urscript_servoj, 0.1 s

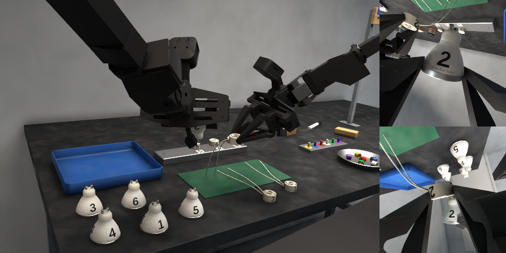R joints 37 9 122 -89 -30 63, 374 -110 138, 24 79 -56, -96 26 -4, 27. L joints 57 19 106 19 -14 -10, 394 -16 183, 57 -74 -35, 76 64 -10, 48. Camera -93 355 347, 77 -56 -29, -57 -82 6
servoj([0.6411, 0.1490, 2.1314, -1.5510, -0.5163, 1.1021]) # right
rq_move(151) # right
servoj([0.9963, 0.3244, 1.8488, 0.3256, -0.2527, -0.1777]) # left
rq_move(68) # left

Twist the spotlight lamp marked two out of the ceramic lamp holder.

servoj([0.6767, 0.1881, 2.1976, -1.2422, -0.4812, 0.8343]) # right
rq_move(169) # right
servoj([0.9291, 0.3261, 1.7996, 0.2950, -0.0863, -0.1670]) # left
rq_move(85) # left
